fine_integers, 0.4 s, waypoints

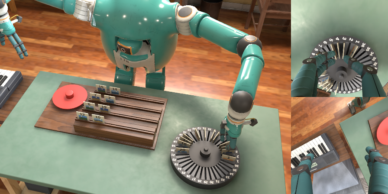R 273 -522 192, 0 0 -100, 48 88 0, 126, tips 0 -75 146, 12 74 147, -12 74 147. L 578 425 85, -7 -1 -100, 98 20 -7, 20, tips 0 19 146, 12 -18 147, -12 -18 147. Base. Camera 1322 217 1039, -70 -9 -71, -14 99 0
27257,-52218,19219,-7783,-30431,43,12610,0,-7490,14558,1152,7367,14673,-1151,7367,14673,57810,42456,8535,-19552,-23974,722,1951,0,1852,14574,1151,-1824,14662,-1152,-1793,14664,0,0,0

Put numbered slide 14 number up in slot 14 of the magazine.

27250,-52226,19213,-7783,-30432,41,12610,0,-7487,14560,1152,7360,14675,-1151,7360,14675,50122,27937,9086,-20739,-23168,568,1868,0,1844,14580,1151,-1724,14662,-1152,-1804,14665,-11,21,1
